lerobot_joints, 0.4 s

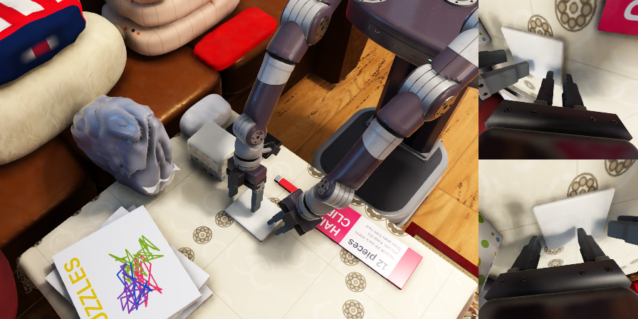R joints -3 75 26 42 22 22 -16, 607 -128 40, 25 15 -96, -3 99 15, 70. L joints -13 79 30 33 57 24 -43, 607 -15 41, 30 -42 -86, 15 91 -39, 21. Torso joints 574. Camera 1032 267 1049, -41 -40 -82, -68 73 -1
{"right_j1.pos": -3.1, "right_j2.pos": 75.5, "right_j3.pos": 26.3, "right_j4.pos": 42.1, "right_j5.pos": 21.6, "right_j6.pos": 22.2, "right_j7.pos": -16.5, "right_grip.pos": 74, "left_j1.pos": -12.9, "left_j2.pos": 79.4, "left_j3.pos": 29.6, "left_j4.pos": 32.8, "left_j5.pos": 57.2, "left_j6.pos": 24.0, "left_j7.pos": -42.5, "left_grip.pos": 22, "t1.pos": 573.8}

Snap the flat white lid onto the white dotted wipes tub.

{"right_j1.pos": -3.0, "right_j2.pos": 77.0, "right_j3.pos": 25.4, "right_j4.pos": 41.0, "right_j5.pos": 21.4, "right_j6.pos": 22.7, "right_j7.pos": -16.0, "right_grip.pos": 74, "left_j1.pos": -13.0, "left_j2.pos": 81.2, "left_j3.pos": 28.1, "left_j4.pos": 32.1, "left_j5.pos": 56.6, "left_j6.pos": 24.1, "left_j7.pos": -41.7, "left_grip.pos": 22, "t1.pos": 573.7}
